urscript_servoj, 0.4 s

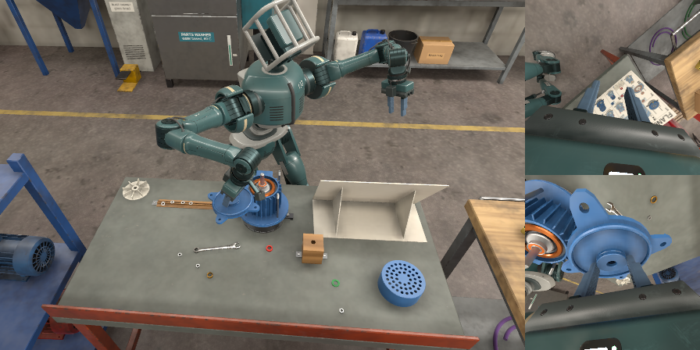R joints 132 67 -123 97 -73 115 2, 367 -425 1021, -34 -13 -93, 41 -91 -2, 49. L joints 124 67 -94 114 100 -101 -43, 416 310 1087, 27 6 -96, 96 -1 27, 45. Torso joints 330. Base. Camera 1040 -762 1839, -59 41 -69, 58 82 -1
servoj([2.2983, 1.1707, -2.1504, 1.6852, -1.2680, 2.0155, 0.0266]) # right
rq_move(140) # right
servoj([2.1639, 1.1661, -1.6447, 1.9923, 1.7384, -1.7592, -0.7511]) # left
rq_move(151) # left
set_torso([0.330])
set_base([0.000, 0.000, 0.0000])

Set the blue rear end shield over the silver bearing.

servoj([2.4052, 1.0382, -2.1694, 1.7963, -0.9431, 1.9980, 0.5055]) # right
rq_move(169) # right
servoj([2.1637, 1.1686, -1.6444, 1.9940, 1.7382, -1.7581, -0.7516]) # left
set_base([0.000, 0.000, 0.0001])
